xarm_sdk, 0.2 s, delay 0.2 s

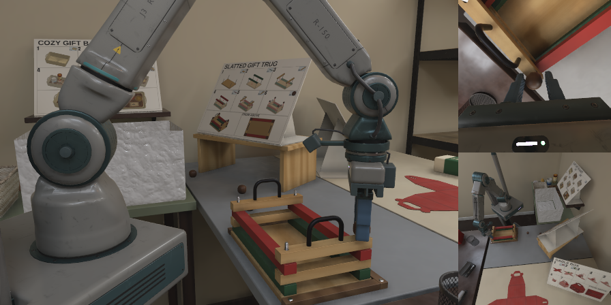R 295 -399 99, -1 0 -100, 97 22 -1, 36. Base. Camera -311 -479 350, 86 47 -20, 48 -88 -2
arm.set_servo_cartesian([295.2, -399.1, 99.2, -179.5, 0.1, 102.8])
arm.set_gripper_position(278)
base.move(0.0, 0.0, 0.0)

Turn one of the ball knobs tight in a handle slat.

arm.set_servo_cartesian([295.1, -399.3, 99.4, -179.7, -0.4, 158.0])
arm.set_gripper_position(282)
base.move(0.0, -0.1, 0.0)
